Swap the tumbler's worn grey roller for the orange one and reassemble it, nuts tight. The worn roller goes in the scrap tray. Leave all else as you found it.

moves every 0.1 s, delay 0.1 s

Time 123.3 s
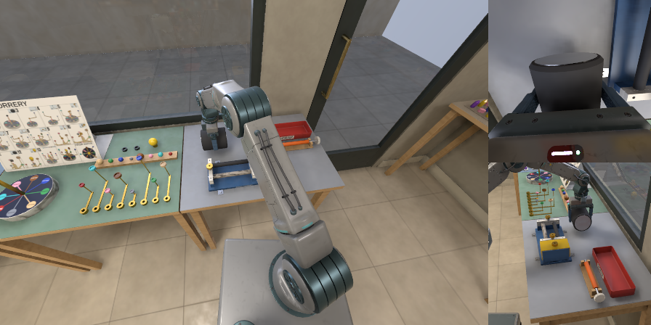C551 R461661411500600500517500401099e498568340

R500506501
R501503499
R501501499
hold
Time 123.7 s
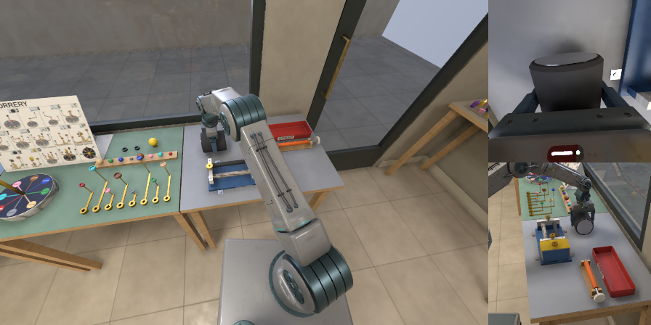C551 R460665412500600500517500401099e498569341

hold
R500496500
hold
hold
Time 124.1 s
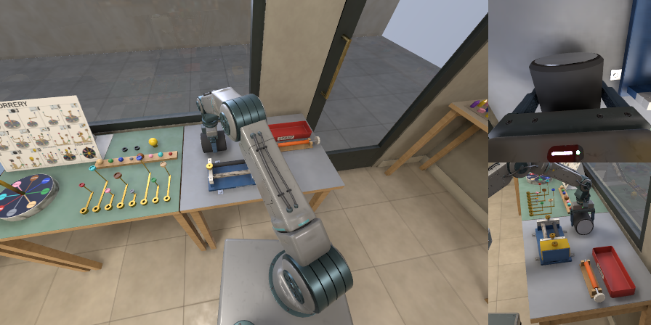C551 R460665412500600500517500401099e498569341

hold
R500500500501500500511
hold
R501500499
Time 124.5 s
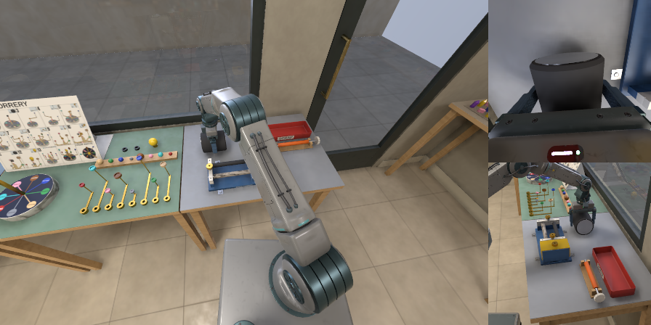C551 R460665413500600501517501401110e498569342

hold
hold
hold
R500496499
R500489499
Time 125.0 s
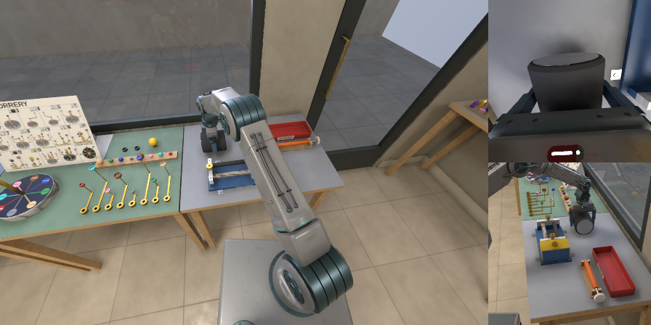C551 R460664412500600501517501401110e498569341

R500479499
R500469500499500500500
R500458500
R501453497500501500500
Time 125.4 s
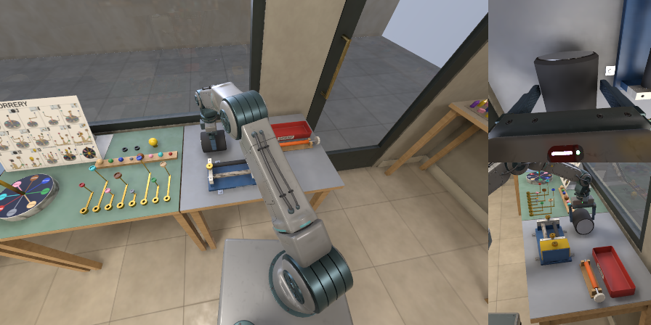C551 R460654412500600500517500401110e499564339

R501462482500505500500
R501478465500510500500
R501490456500515500500
R501496453500519500500
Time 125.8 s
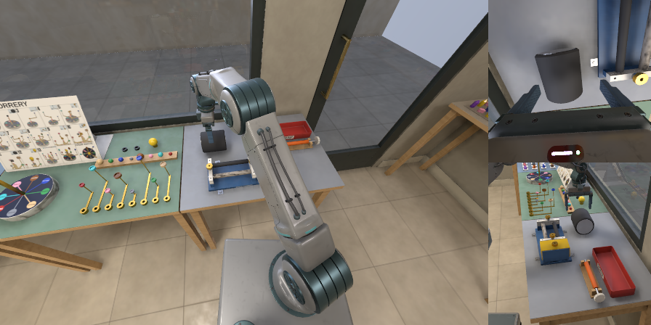C551 R461640402500600501506501400110e501549327

R501500453499520499500
R501502453499520499500
R501505454500520500500
R502507455500520500500
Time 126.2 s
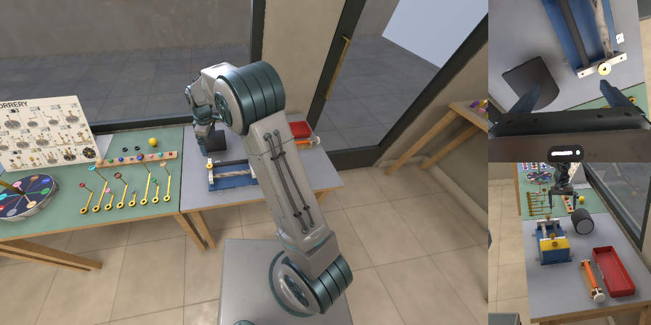C551 R461640382500600500476500403110e501538313

R502511462500517500500
R501514472500513500500
R500513486499507500500
R500510496
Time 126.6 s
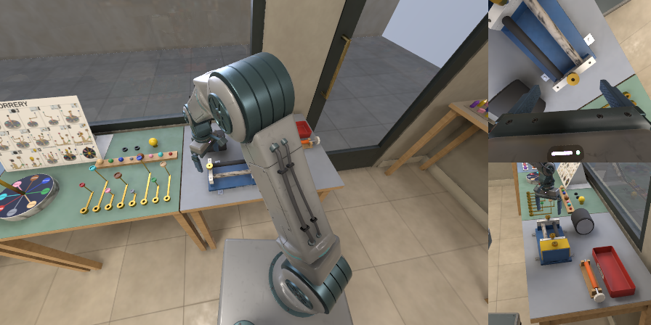C551 R461646367500600501455500411110e500535307

hold
R500501500
hold
hold
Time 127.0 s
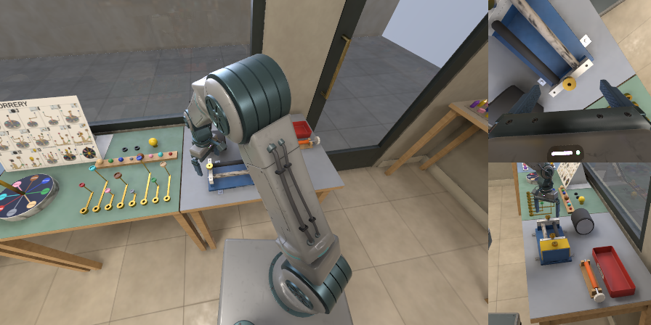C551 R461647367500600500454500411110e499536308

R500500500500500500460
R500500500500500500460
R500500500500500500460
R500500500500500500462
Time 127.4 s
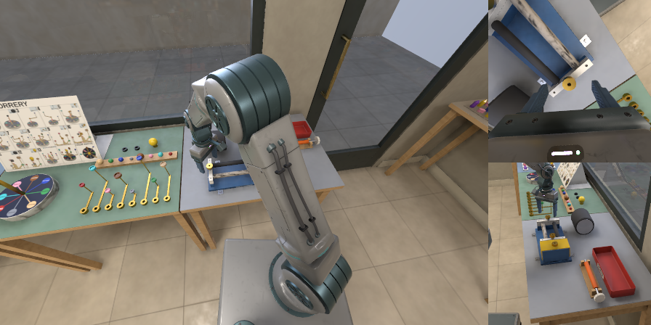C551 R461648367500600500454500411070e499536308

hold
hold
hold
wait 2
R500507500
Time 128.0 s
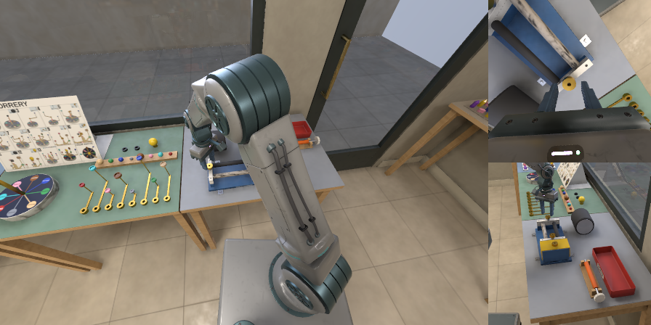C551 R461648367500600500454500411042e499536308

R500513500
R500513500
R501509500
R501505500
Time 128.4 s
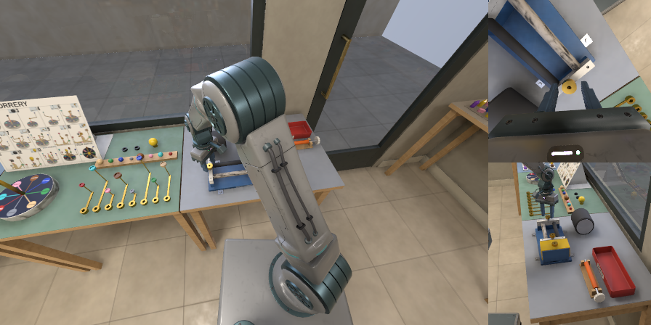C551 R461652367500600500454500411042e498537310

R500502500
hold
hold
R500500500501500500460
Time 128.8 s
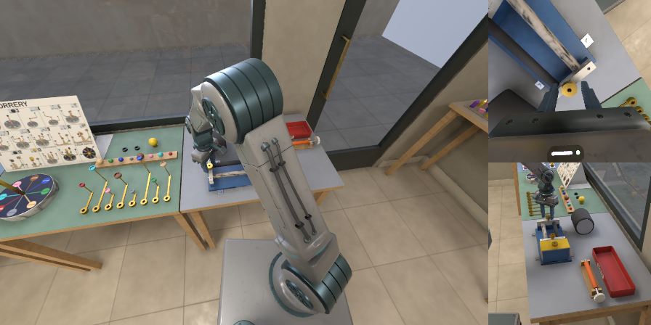C551 R461653367500600500454500411042e497538310

R500500500501500500460
R500499500500500500464
hold
R500499499500496500500
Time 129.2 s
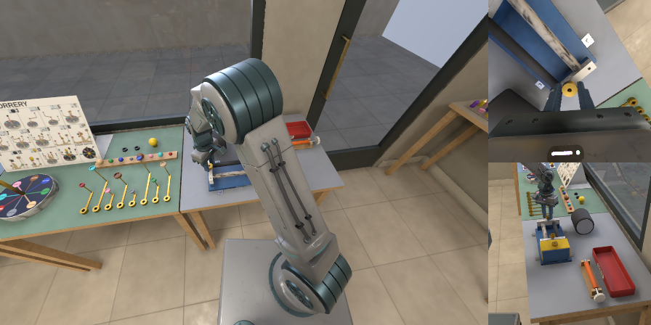C551 R461653367500600501454501411027e497538310

R500499499500475500500e509499507
R500499499499452500500
R500499499499442500500
R500499499499441500500
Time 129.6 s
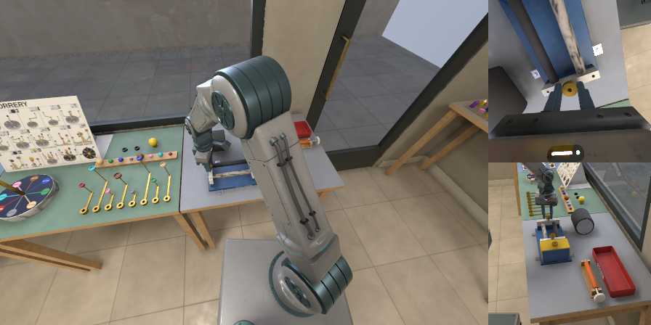C551 R461653367500600501512501401027e502537313

R500499499499441500500
R500499499499441500500
R500499499499441500500
R500499499499441500500
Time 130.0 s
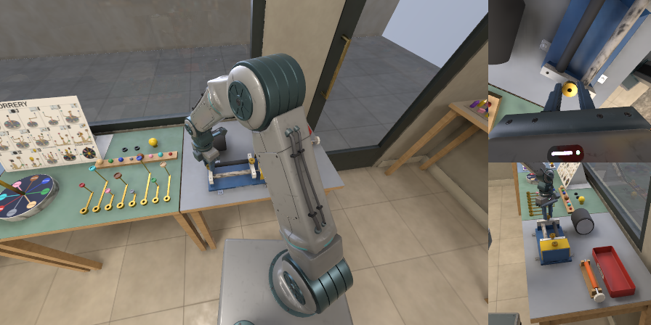C551 R461653367500600501585500447027e508538317

R500499499499440500500
R500499499499440499500e517505514
R500499499499441499500
R500499498499441500500
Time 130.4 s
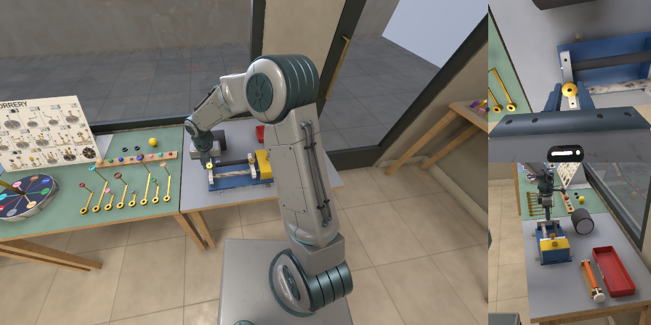C551 R461653367500600501594500533027e515540323

R500499498499441500500
R500499498499441500500
R500499498499441500500
R500499498499441500500
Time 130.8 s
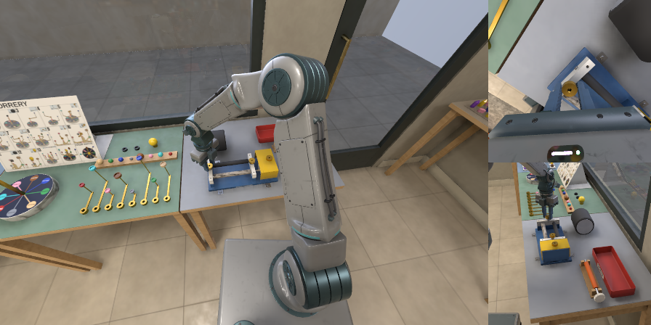C551 R461653367500600501533499594027e521542328

R500499499499441500500
R500499499499440500500e518512516
R500499499499440500500
R500499499499441500500
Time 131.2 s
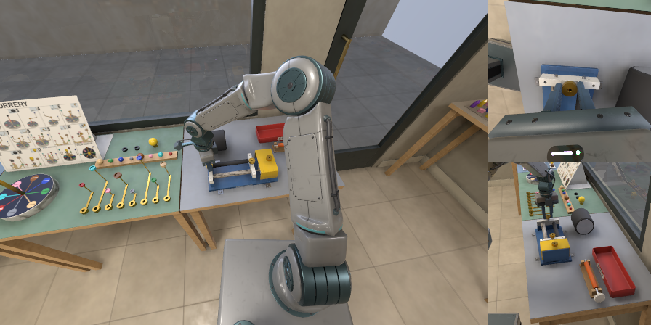C551 R461653367501600501447500585027e528547334

R500499499499441500500
R500499499499441500500
R500499499499441500500e517518516
R500499499499445500500
